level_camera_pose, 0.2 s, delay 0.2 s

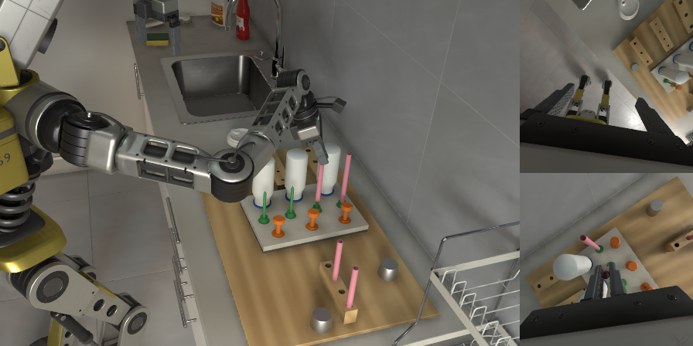R 172 751 1112, 40 92 -3, -7 0 -100, 12. L -238 553 1311, 0 100 0, 77 0 -64, 110. Base. Camera 949, 1 58 81, 100 -2 0
R543688528540592497493500400012 L440638578500600500577500436110 B500500500

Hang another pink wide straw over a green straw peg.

R543693528540592497493500400010
